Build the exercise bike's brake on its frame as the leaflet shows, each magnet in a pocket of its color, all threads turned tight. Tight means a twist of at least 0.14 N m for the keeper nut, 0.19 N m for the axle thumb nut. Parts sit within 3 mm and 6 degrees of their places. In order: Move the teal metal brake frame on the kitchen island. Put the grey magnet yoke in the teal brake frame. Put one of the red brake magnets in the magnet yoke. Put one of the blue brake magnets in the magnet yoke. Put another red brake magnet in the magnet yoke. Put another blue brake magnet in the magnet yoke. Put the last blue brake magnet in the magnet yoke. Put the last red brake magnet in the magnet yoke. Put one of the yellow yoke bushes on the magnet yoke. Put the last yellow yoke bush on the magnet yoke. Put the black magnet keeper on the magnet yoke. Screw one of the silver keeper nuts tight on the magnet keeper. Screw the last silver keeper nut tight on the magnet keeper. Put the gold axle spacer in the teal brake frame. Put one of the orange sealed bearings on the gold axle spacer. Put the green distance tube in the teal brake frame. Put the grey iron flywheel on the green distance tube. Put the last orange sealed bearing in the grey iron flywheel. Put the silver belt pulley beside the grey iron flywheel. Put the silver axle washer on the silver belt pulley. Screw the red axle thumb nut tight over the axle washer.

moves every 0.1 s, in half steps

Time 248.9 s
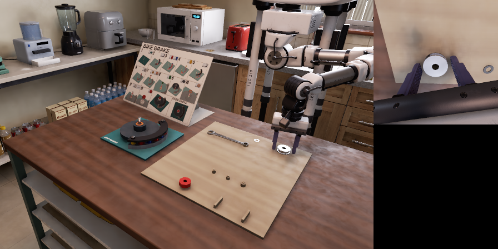C528 R589631455500600500407500536056e671557491

hold
R500500500500502500460
R500500500500502500460
R500500500500500500460
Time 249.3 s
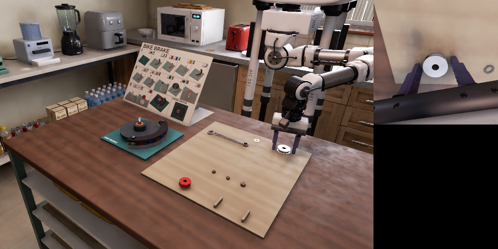C528 R589631455500600500407500537056e671557491

hold
R500500500500500500460
R500500500500500500460
R500500500500500500490
R500500500500500500490
R500500500500500500490
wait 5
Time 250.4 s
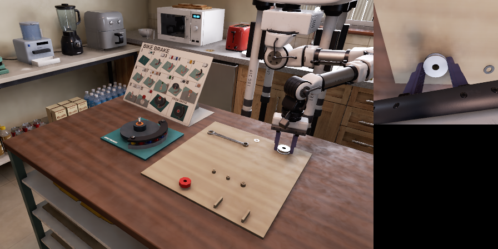C528 R589631455500600500407500536042e671557491

R500496500
R497490499
R489480500
R476472504
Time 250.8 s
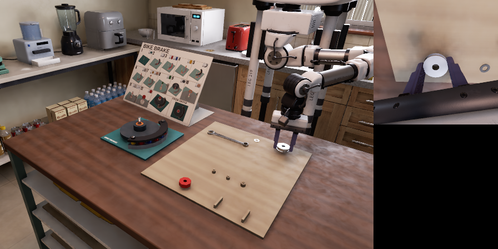C528 R588629455500600500407500536042e670556490

R451462509
R424454512
R397448516
R381446519
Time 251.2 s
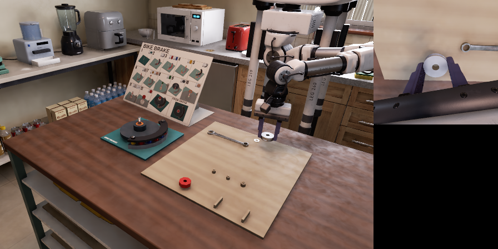C528 R570619458500600500407500536042e660551481

R373450520
R373456520
R373464520
R373472520
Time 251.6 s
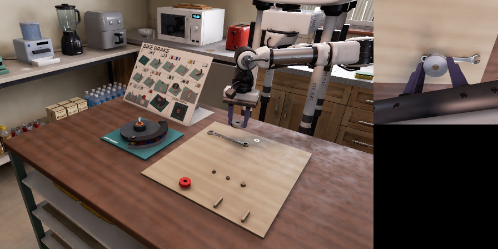C528 R544610462501600500407500536042e637546467

R372482523
R373492520
R373498520
R373500520
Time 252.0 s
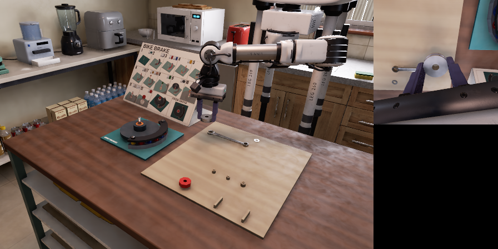C528 R517608467501600501407501536042e610544460

R373500520
R372500519
R374500518
R375500519
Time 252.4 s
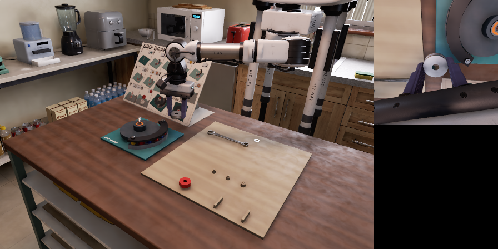C528 R491608472501600500407501536042e583546461

R375500519
R376502517
R388504516
R407506514
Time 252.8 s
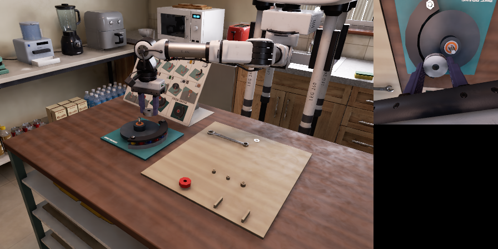C528 R468608476501600500407501536042e558549469

R435512507
R461514502
R483510497
R495504498
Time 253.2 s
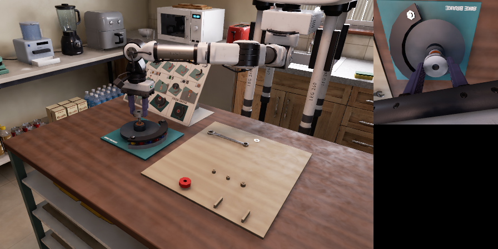C528 R458611477500600500407500536042e549551475

hold
hold
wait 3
R502502499
R502506499
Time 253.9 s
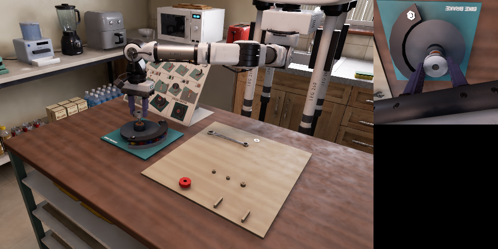C528 R459611477500600500407500536042e549552475

R500510500
R500512500
R500512500
R500512500
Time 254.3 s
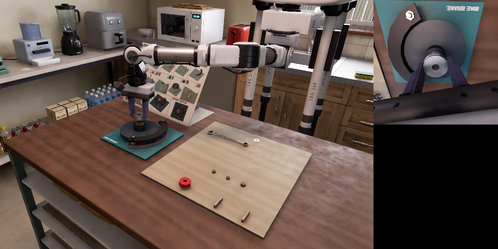C528 R459613477500600500407500536042e549553474

R500512500
R501512502
R500510500
R500510500
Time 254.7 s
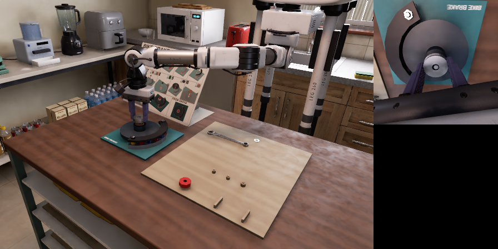C528 R459616477500600500407500536042e549554474

R500510500
R500512500
R500512500
R500512500
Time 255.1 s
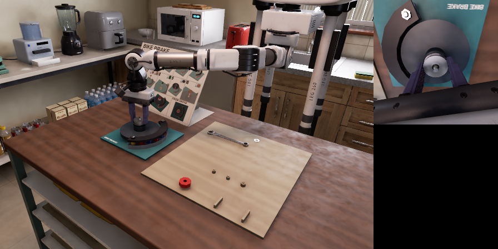C528 R459618477500600500407500536042e549555474

R500510500
R500506500
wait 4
R500502500
hold
hold
R500502500500500500510
hold
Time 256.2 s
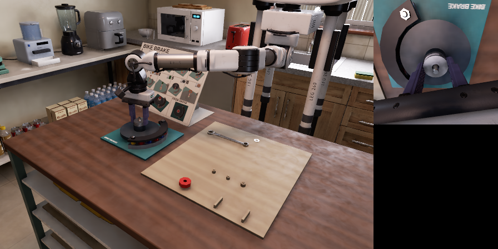C528 R459619477500600500407500536042e549556474

hold
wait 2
R500500500
hold
hold
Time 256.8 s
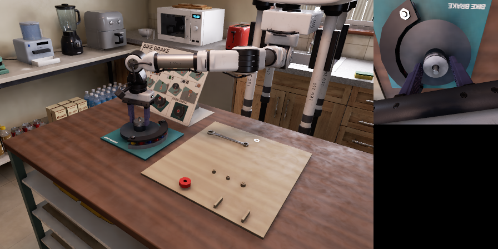C528 R459620477500600500407500536052e549556474

R500482500
R500464500
R502450499
R506450499
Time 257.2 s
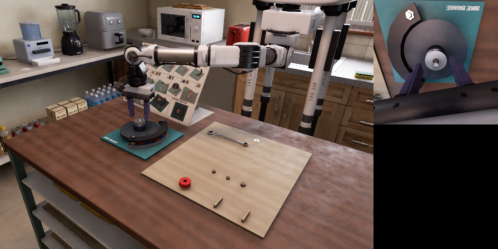C528 R459612477500600500407500536052e549553474

R526466499
R548488500500500500480
R580498497
R603498495
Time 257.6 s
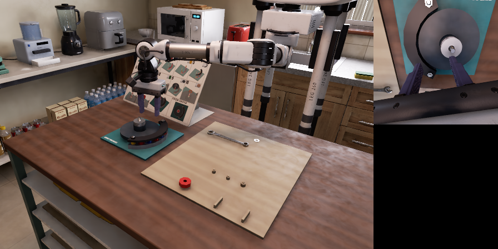C528 R471609477500600499407500536044e559549469

R622500493
R630502496e620478465
R632508495
R632516495
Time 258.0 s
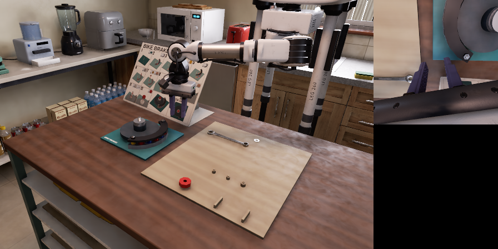C528 R498610475499600499407500536032e584545461

R632522495
R632526495
R630530496
R632534495
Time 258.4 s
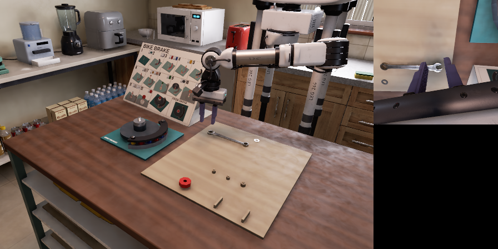C528 R525616474499600500407500536032e611546460

R633534497
R632532495
R630526496
R625522496501500497500
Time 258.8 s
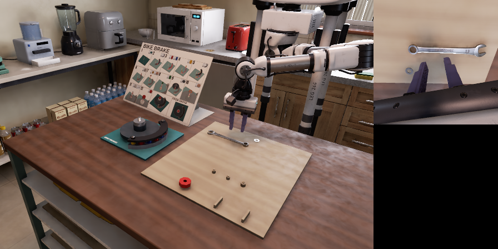C528 R553622473499600500407499536032e639548468

R608516497
R587514498
R556510499
R530506498
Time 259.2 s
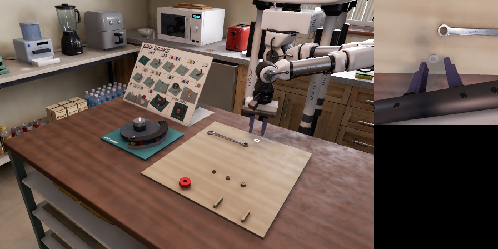C528 R569624472500600500407500536032e657549479

R511502500
hold
hold
hold
R499510498
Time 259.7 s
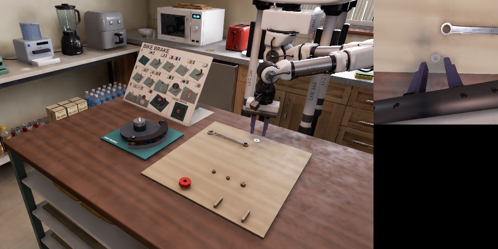C528 R569624472500600500407500536032e658549480

R500522500
R500530500500502500500
R500532500
R499524498
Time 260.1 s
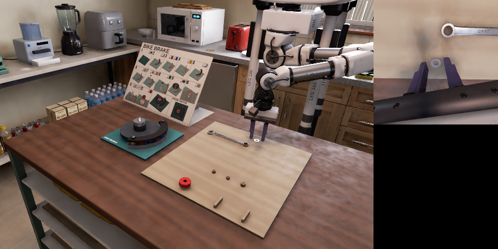C528 R569631472500600501407500537032e657552478

R500514500
R500506500
hold
hold
R500502500500500500468
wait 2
